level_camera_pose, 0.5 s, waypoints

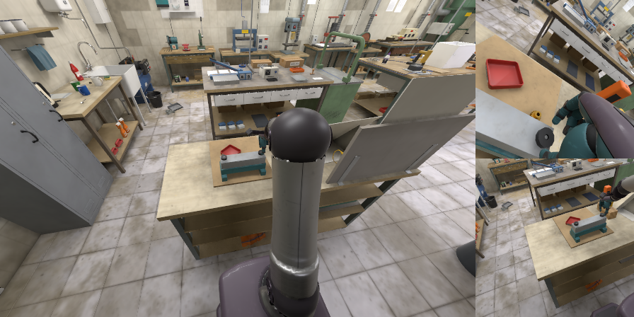R 126 541 634, 0 100 0, -8 0 100, 26, tips 15 19 124, 15 75 125, 6 43 75, -10 40 67, -22 39 60. Base. Camera 708, 0 69 72, 100 0 0
R532635408500600500492500600026t500500500i500500500m500500500r500500500l500500500 B500500500

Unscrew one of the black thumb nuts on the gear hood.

R532642408500600500493500600026
